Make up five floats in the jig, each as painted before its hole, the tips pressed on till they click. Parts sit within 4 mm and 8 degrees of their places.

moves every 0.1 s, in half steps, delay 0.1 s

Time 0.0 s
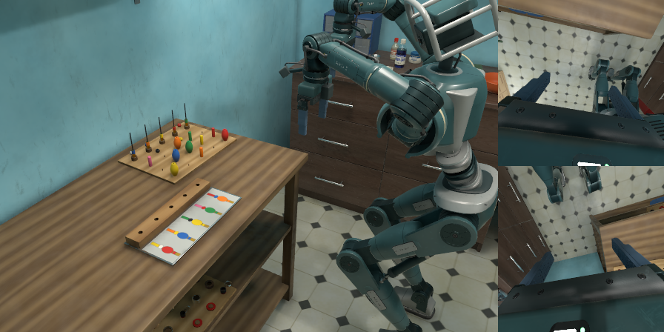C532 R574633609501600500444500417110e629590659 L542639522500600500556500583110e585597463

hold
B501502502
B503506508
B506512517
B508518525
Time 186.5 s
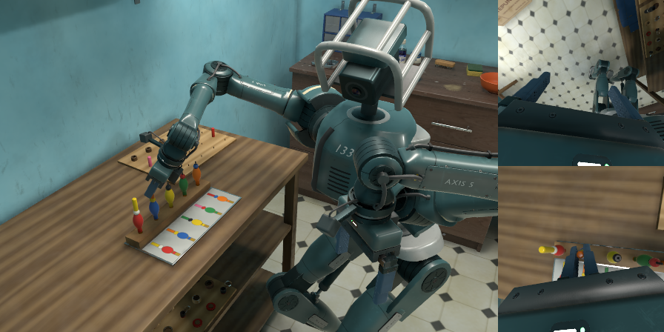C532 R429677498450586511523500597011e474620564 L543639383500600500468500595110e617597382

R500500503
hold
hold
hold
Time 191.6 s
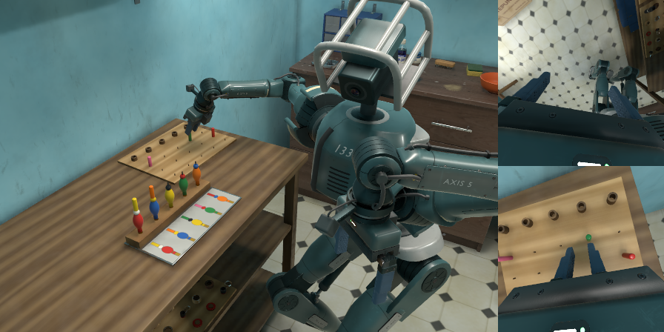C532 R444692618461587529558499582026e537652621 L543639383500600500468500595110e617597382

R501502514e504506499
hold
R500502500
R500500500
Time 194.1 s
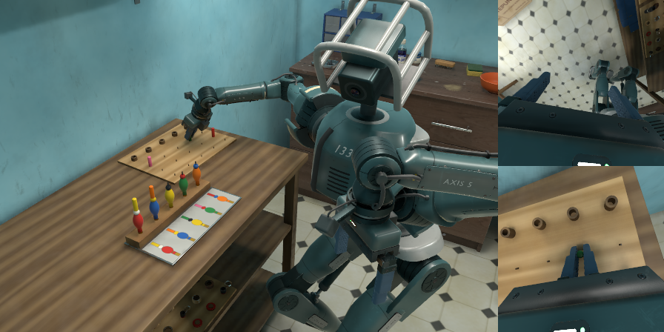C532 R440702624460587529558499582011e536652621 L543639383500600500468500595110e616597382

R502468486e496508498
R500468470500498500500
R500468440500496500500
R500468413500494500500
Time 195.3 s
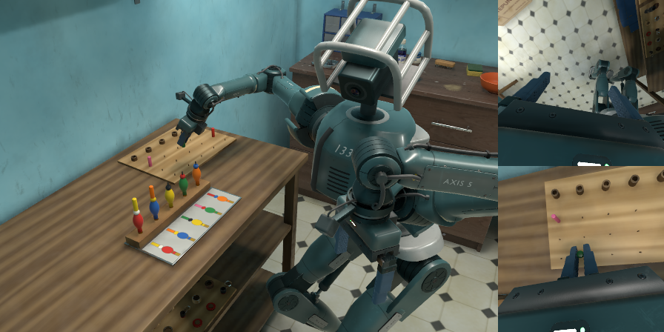C532 R441683577456587523545499589011e517641617 L543639383500600500468500595110e616597382

R500472390498486501500e432452459
R501474392500486500500e432444453
R501472392500488500500
R501474392499488498500
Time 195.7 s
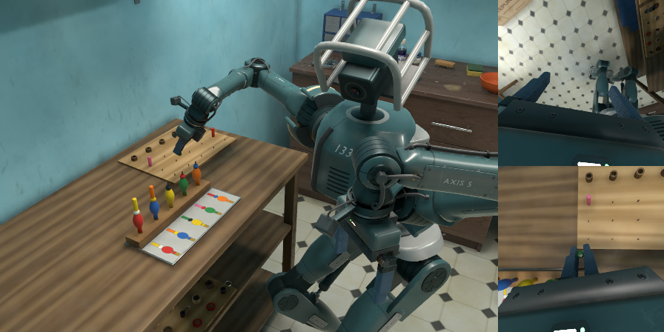C532 R441677553453587518535499594011e503631608 L543639383500600500468500595110e616597382

R500474390499488498500
R501474392498490501500e444454425
R502480399498490501500e452460426
R500486410500492500500e459468428
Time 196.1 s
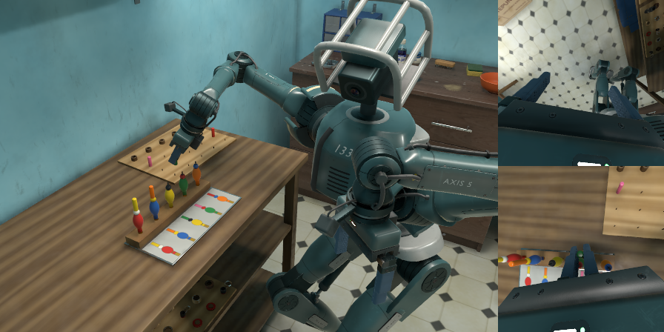C532 R441671529452587515528499596011e489621593 L543639383500600500468500595110e616597382

R500498427499494498500e468480441
R501508444
R500516467498498501500
R499516486
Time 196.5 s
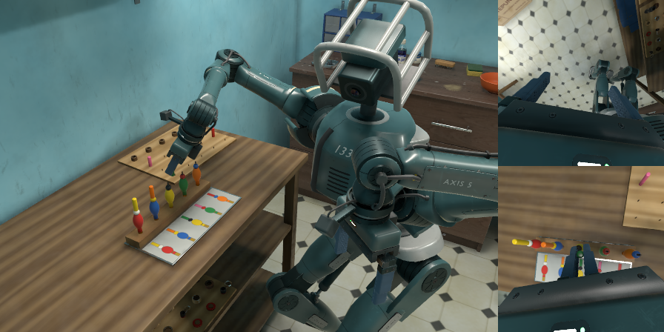C532 R441670513452587512523499597011e482616580 L543639383500600500468500595110e616598382

R499510496500498500500
hold
hold
hold
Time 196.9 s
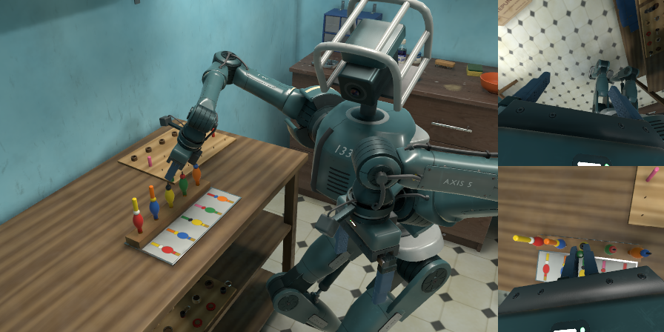C532 R441672511452587512523500597011e480617578 L543639383500600500468500595110e616598382

hold
R494500502
R486502505
R483504508
R485504506
R491506504
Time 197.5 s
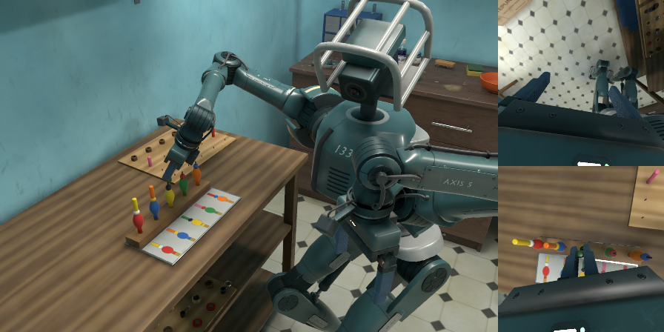C532 R439673512452587512523499597011e480617579 L543639383500600500468500595110e616598382

R496508501
R498510501
R500512500
R500518500
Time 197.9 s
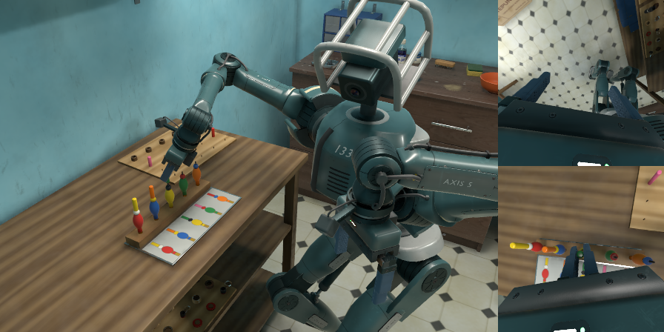C532 R437674513452587512523500597011e480618579 L543639383500600500468500595110e616598382

R500524500
R501530502
R501536502
R500534503
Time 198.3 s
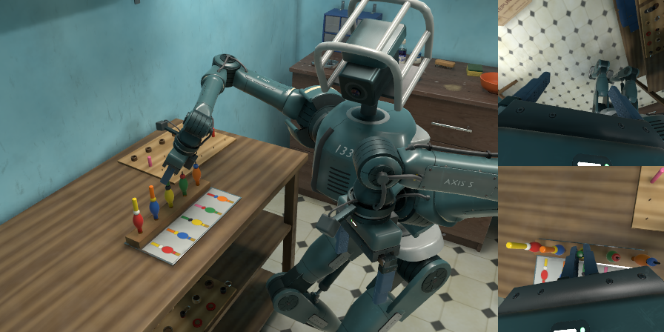C532 R438677512450586511522500597011e480620579 L543639383500600500468500595110e616597382

hold
R500516503
R500504503
R500500503
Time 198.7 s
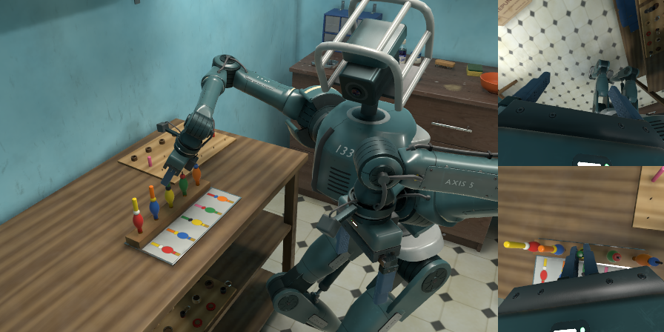C532 R438677512450586511522500597011e480620579 L543639383500600500468500595110e617598382

hold
hold
hold
R500496500
R500492500
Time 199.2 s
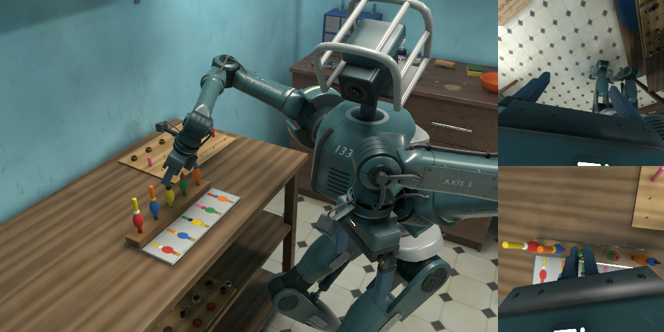C532 R438677513452587512523499597011e480620579 L543639383500600500468500595110e616598382

hold
R500496500
hold
hold
hold
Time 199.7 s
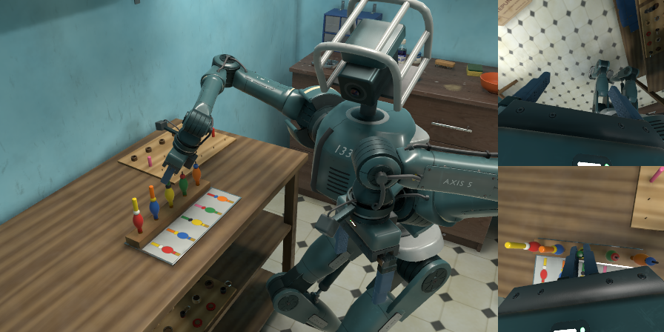C532 R438676513452587512523499597011e480620579 L543639383500600500468500595110e616598382

R500504500
R500508500
R500508500
hold
hold
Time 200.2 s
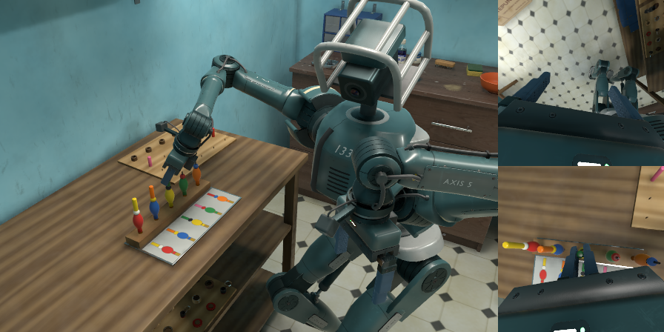C532 R438677513452587512523499597011e480620579 L543639383500600500468500595110e616598382

R500500500500500500515
hold
hold
hold
